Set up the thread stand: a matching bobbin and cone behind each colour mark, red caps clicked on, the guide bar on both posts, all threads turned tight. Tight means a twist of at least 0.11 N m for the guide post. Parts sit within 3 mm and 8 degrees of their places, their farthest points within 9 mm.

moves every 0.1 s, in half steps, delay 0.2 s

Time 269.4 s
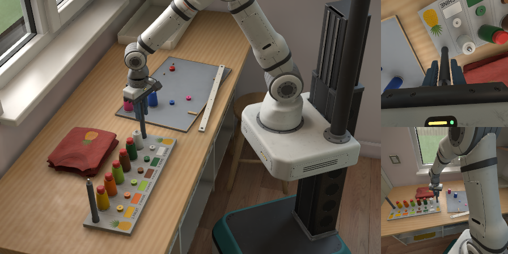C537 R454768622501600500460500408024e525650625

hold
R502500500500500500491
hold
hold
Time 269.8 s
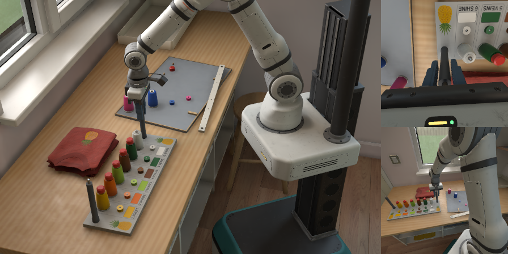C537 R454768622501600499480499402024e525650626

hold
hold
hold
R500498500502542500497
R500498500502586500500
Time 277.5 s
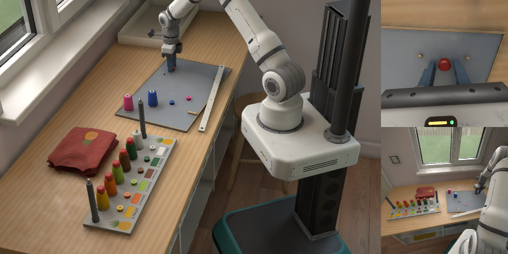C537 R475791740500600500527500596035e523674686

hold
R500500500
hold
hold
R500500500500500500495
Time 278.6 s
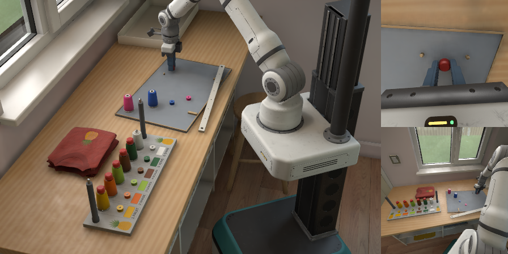C537 R475786738500600500525500597023e524670683

R469460405500482500500
R467474397500482500500
R466482395498482500500
R466480395498482500500
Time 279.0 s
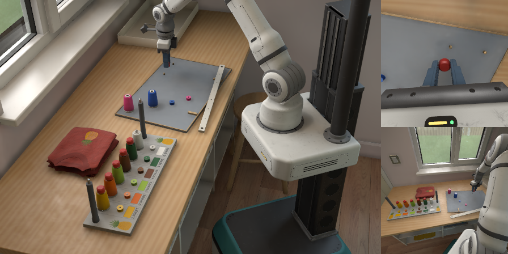C537 R469777720500600501513499599023e525662671

R468476395498482500500
R468472395500482500500
R467472397500482500500
R468476395498482500500
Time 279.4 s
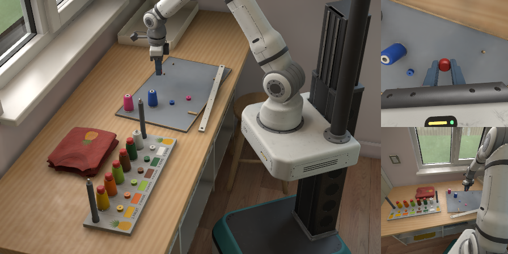C537 R463772699500600501500499600023e524656659

R468480395498484500500
R468482393498484500500
R470486393500482500500
R468488393500482502500
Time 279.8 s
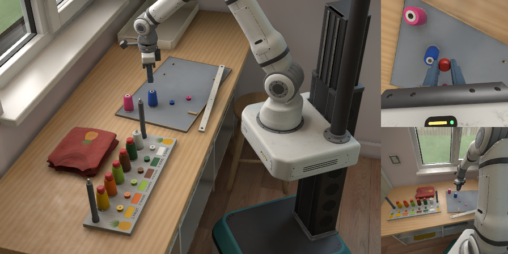C537 R456768677500600500488500599023e524653649

R466490395498482502500
R466490395498482500500
R464492395498482500500
R464492393500482500500
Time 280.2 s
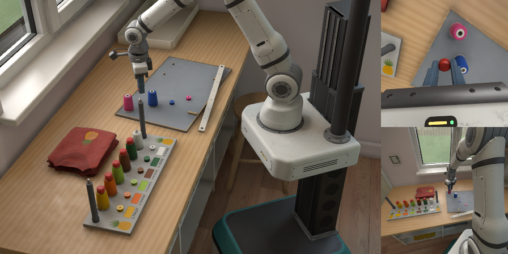C537 R449766655500600500475500597023e523652639

R468494393500482500500
R474494392498482500500
R490498391498482500500
R508502392498482500500
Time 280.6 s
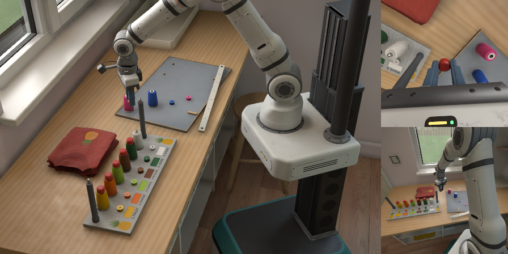C537 R442764633500600500463500593023e519653630

R525508402500484502500
R538512417500486500500
R538516441498490500500
R531516462
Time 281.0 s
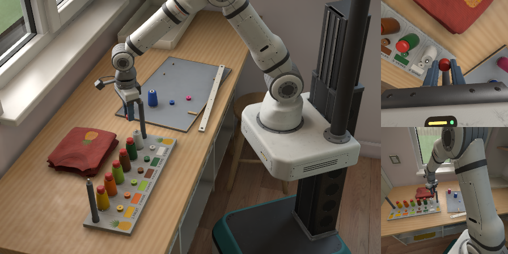C537 R447766612500600501452499588023e521652621

R517512481
R507504492500500500500
hold
hold
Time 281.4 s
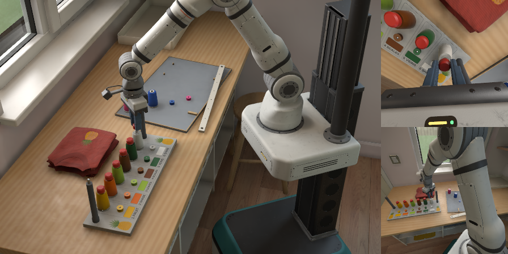C537 R451768607500600500450500587023e523652619

R500504504
R498508506
R498510504
R498508500
R500512500
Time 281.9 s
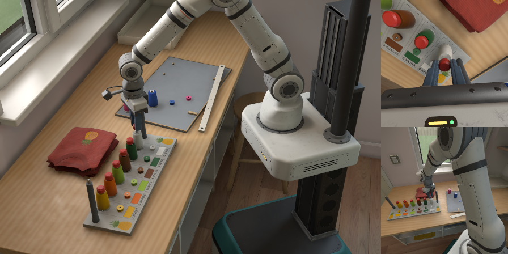C537 R450769608500600500450500587023e522652619

R500516500
R500520500
R500518500
R500504500
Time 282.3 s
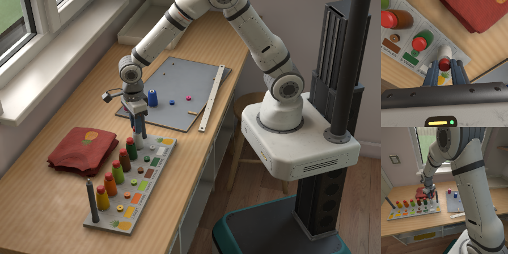C537 R450772608500600500450500587023e520653619

R500498502
R500496502
hold
hold
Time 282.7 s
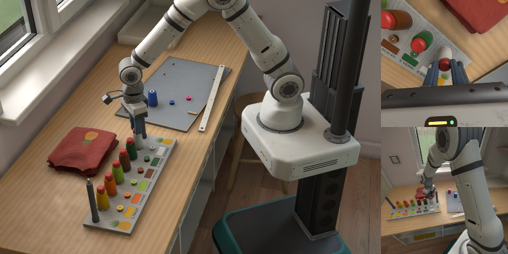C537 R450773608500600500450500587023e520653619

R500500500
hold
hold
hold
R500500500500500500512
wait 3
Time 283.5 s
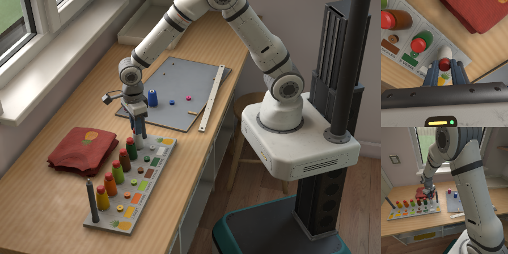C537 R450773608500600500450500587027e520653619

hold
hold
R502490500500502500500
R506470496500504500500
R513456493500512500500
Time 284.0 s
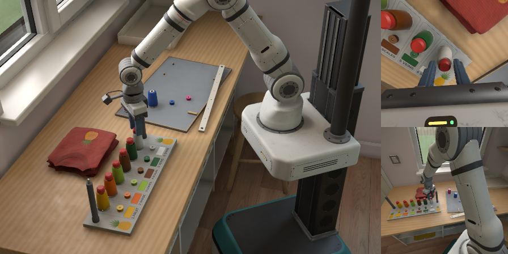C537 R450772608500600500451500587035e520653619

R525456486498524500500
R537468487498532500500
R548482498498536500500
R553492512498536500500
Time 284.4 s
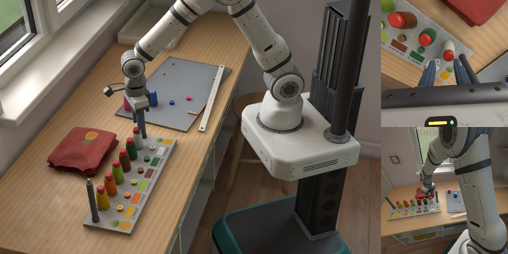C537 R455764605500600499464501593035e528649619

R552500526498538500500
R548504536498538500500
R545508543498536500500
R541508547500536500500
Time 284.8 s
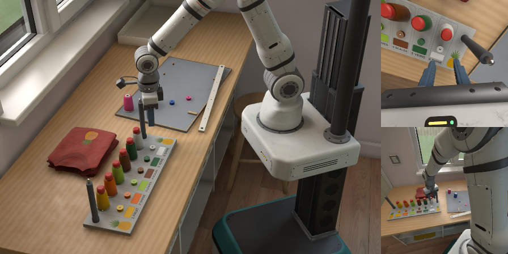C537 R466764610499600498490502599035e536645622

R538508549500536500500
R536508551500536500500
R536508551498536502500
R536508551498538502500
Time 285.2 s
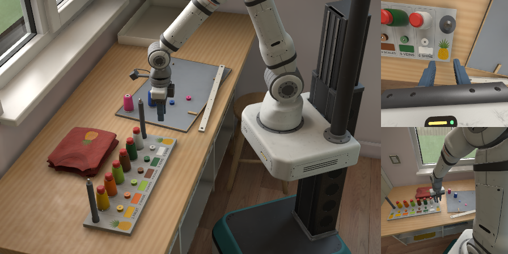C537 R474766620498600498516502599035e541643626

R534508551500538500500
R532510553500536500500
R532510553500536500500
R534510555500536502500
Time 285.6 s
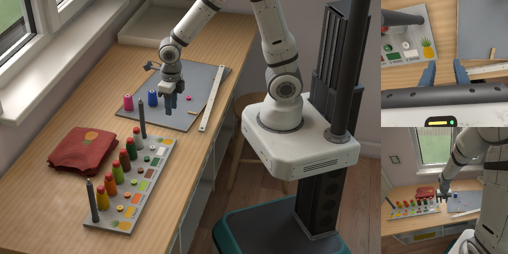C537 R481768630497600497542504591035e546641629

R534510555500536502500
R534510553500536500500
R532510553500536500500
R532510553500538502500
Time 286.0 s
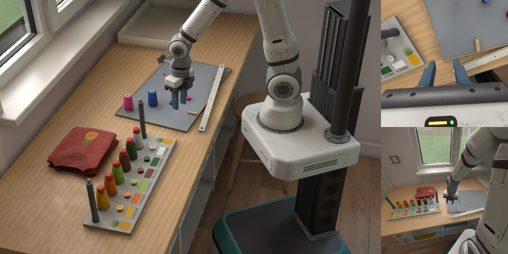C537 R488770642495600498564505577035e550640632

R534510553502538502500
R534510553502536500500
R534510553500536500500
R532510555500536500500
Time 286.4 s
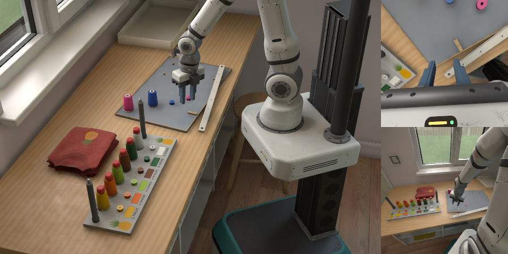C537 R495772652494600499582505557035e552640635

R534510553502536502500
R534510553502536502500
R534510553500538502500
R534510555500538500500
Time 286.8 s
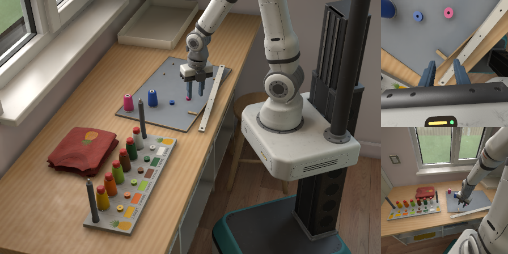C537 R502774663493600501594507534035e554640638

R534510553502536500500
R534512553502536500500
R534516553502536500500
R532520551502536500500
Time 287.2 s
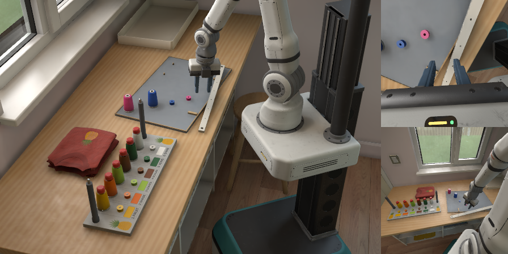C537 R509776674492600503599507508035e554640643

R531526548502536502500
R529528544502532502500
R525528540502520500500
R518522529500508500500
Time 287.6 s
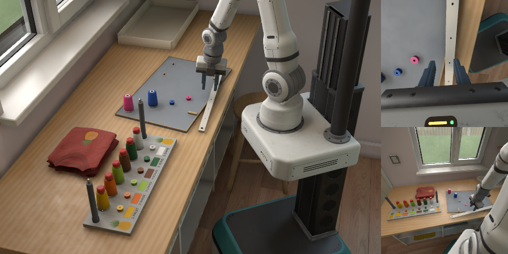C537 R515781685492600505598508483035e552642650

R509512515
hold
R500500498502500500500
hold
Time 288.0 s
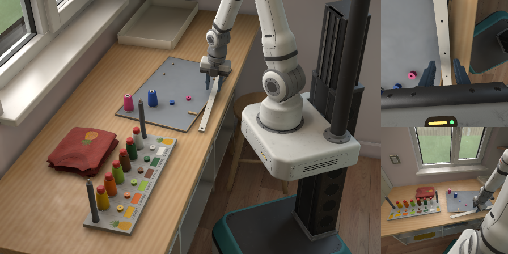C537 R518784688493600505597508479035e551643654

hold
R502512500
R502522500500502498500
R500526500
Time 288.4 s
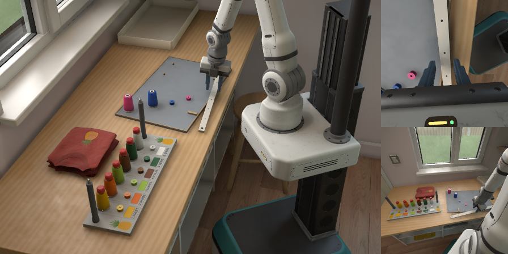C537 R518785688492600506597509479035e550644654

R498522500500500500500
R500518500
R500514502
R500508500
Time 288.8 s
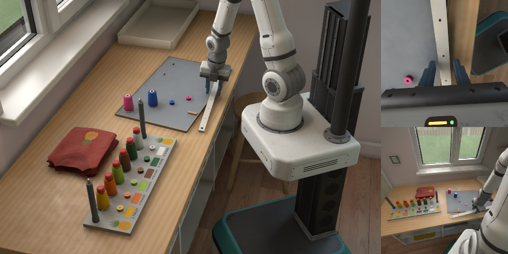C537 R518790688493600506597508479035e546646658

hold
R500500500
R500500500500500500477
hold
R500500500
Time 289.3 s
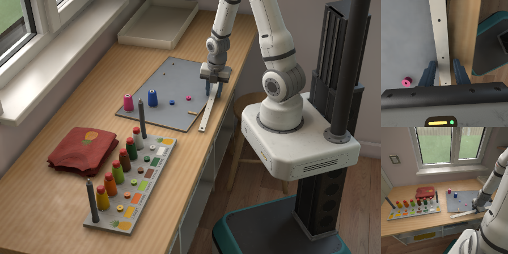C537 R518791688493600506597508479035e545647659

hold
hold
hold
hold
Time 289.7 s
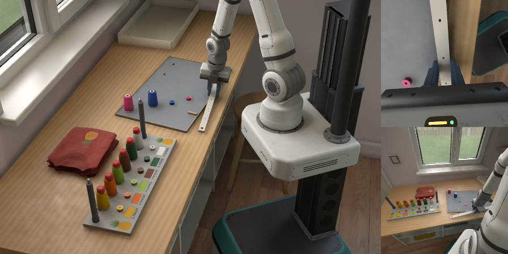C537 R518791688493600506597508479021e545647659

hold
R498470496
R495438490
R484416473498502498500
R469414454
R455430434
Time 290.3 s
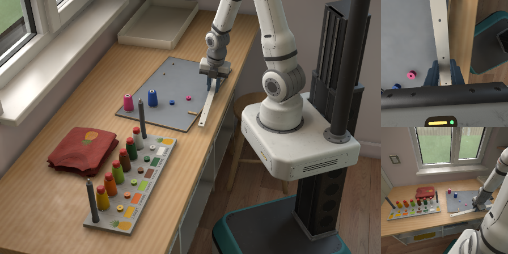C537 R516781686493600506597508478021e553642650

R446450416498502500500
R441470407
R437480403
R439482403496500498500
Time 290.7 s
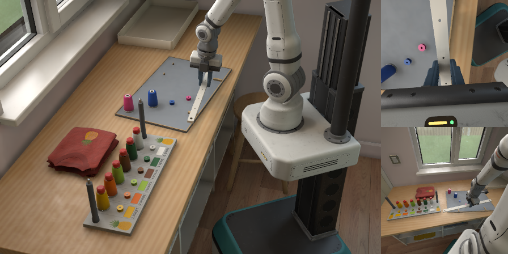C537 R506769670495600506597507477021e559639637

R439476403
R439472405496502500500
R439466405
R439466405496502500500
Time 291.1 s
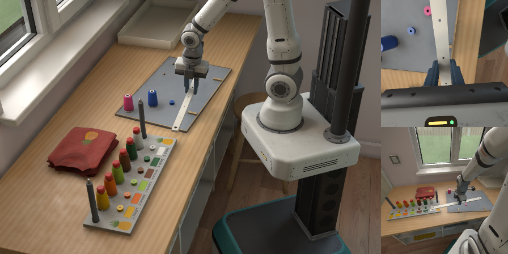C537 R494764651496600505597505476021e558638632

R439468405
R439472405496502498500
R437474403
R437476403
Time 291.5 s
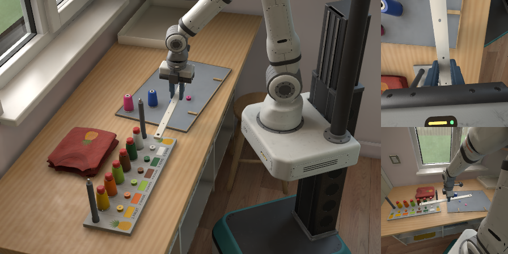C537 R481758631497600504597504475021e554639628

R437476403498500500500
R439472405496502500500
R439472405
R439470405
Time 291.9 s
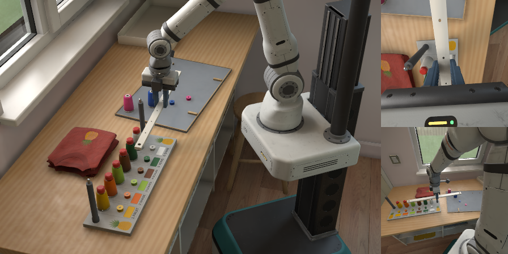C537 R469752612498600503597503474021e546641623

R439472405498500498500
R439474405496502498500
R437478407
R436488413
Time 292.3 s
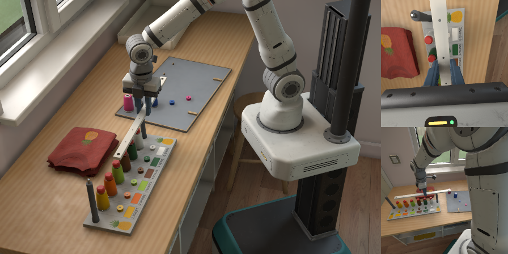C537 R456746592499600501596501473021e536645616

R439498425498500500500
R448512446
R462518467498500498500
R479514486
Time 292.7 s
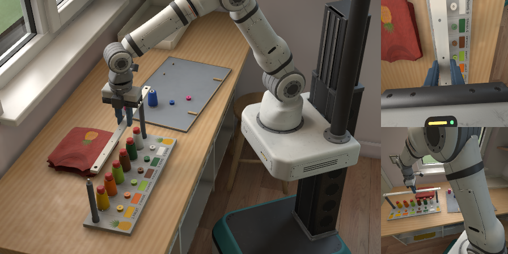C537 R444745577500600500596500473021e525652608

R492504495
hold
hold
hold
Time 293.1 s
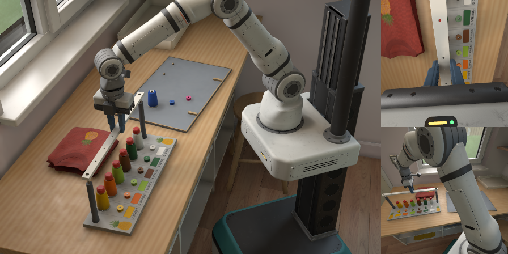C537 R441747575500600500596500473021e521655607

hold
R502506502
R502512502
R502514502
R500514500
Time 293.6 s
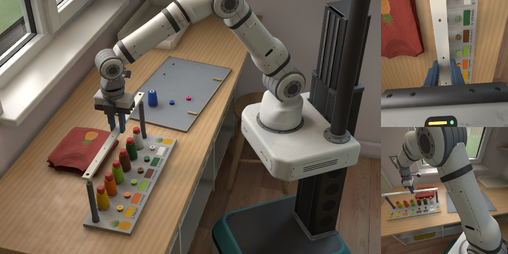C537 R441748575500600500596500473021e521655607

R500516500
R500522500
R500530500
R500534500
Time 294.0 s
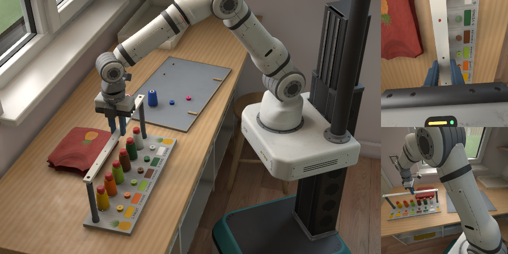C537 R441751575500600500596500473021e520655607

R502536500
R500546500
R500548500
hold
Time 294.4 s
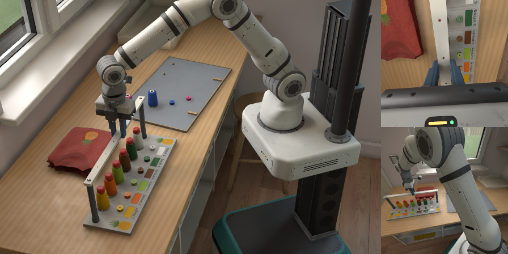C537 R441752575499600500596501473021e519656606

hold
R502520500
R502502500
R502498500
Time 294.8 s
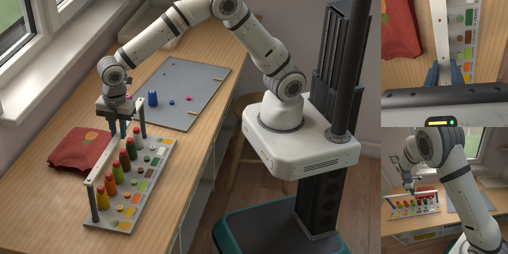C537 R441753575499600500596500473021e520656606

R502496500
hold
hold
R500498500502500498514
hold
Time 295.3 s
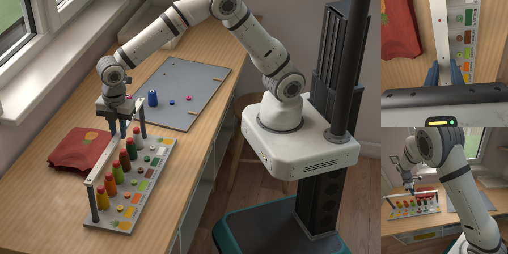C537 R441753575500600499596500473021e520656607

hold
hold
hold
hold
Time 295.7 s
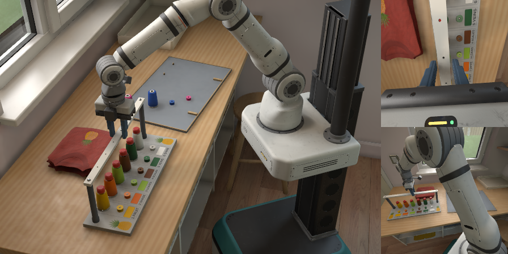C537 R441753575501600500596499473035e520656606

R502488500
R504466502
R516444507500502500526
R533434514
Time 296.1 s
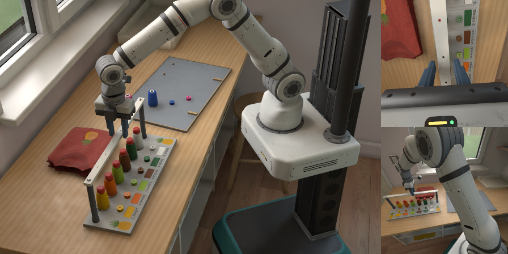C537 R442750575501600500596499473035e521655607

R547436518500500500500
R551446520
R547458518
R537470515
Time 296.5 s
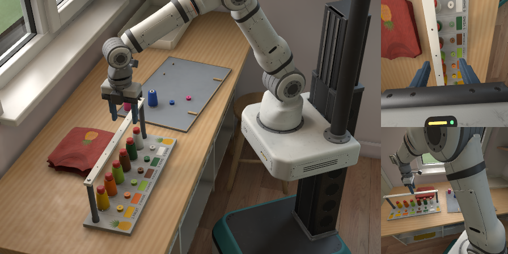C537 R450737578500600500596500473061e531648611

R525480510
hold
hold
R500500500
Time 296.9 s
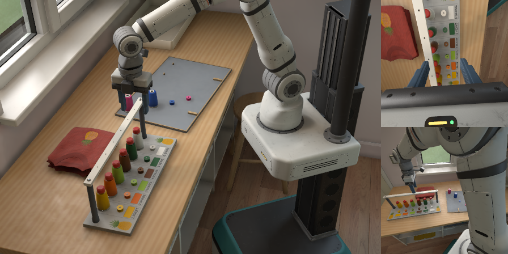C537 R455733580501600500596499473061e537645613

hold
hold
hold
hold
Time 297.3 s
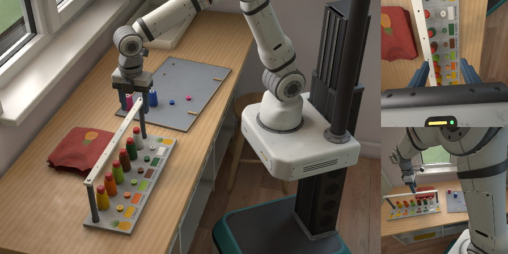C537 R455733580501600500596499473061e537645613

hold
hold
hold
hold
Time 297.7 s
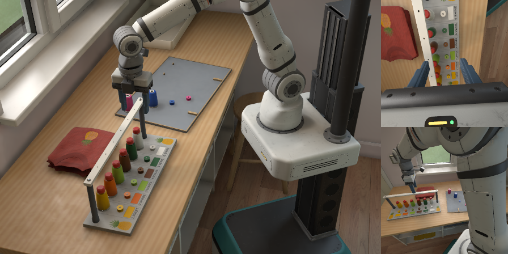C537 R455733580501600500596499473061e537645613

done
